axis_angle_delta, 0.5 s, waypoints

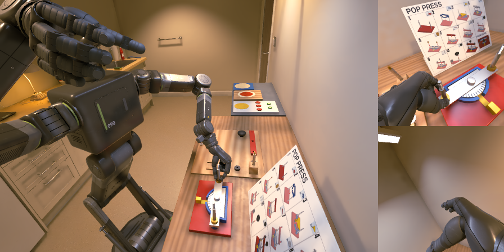R 490 -272 686, 85 35 -39, 44 -88 18, 96, tips 15 -12 123, 21 106 124, 4 106 125, -13 107 122, -28 104 102. L 440 138 70, 0 -42 -91, -99 -13 6, 2, tips 20 -34 126, 21 -58 125, 6 -43 74, -10 -40 66, -21 -39 59. Base. Camera 693 -459 716, -47 73 -50, 87 49 -10

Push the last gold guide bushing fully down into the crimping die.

right position: 0.1 0.1 0.0; rotation: -0.49 -0.84 0.24 0.1
left position: -0.1 0.3 0.2; rotation: 0.56 0.81 0.15 0.9; thumb: -0.1 -0.1 0.0; index: 0.0 -0.2 0.1; middle: 0.0 0.0 0.0; ring: 0.0 0.0 -0.1; little: 0.0 0.0 0.0
base: 0.0 0.0 0.0
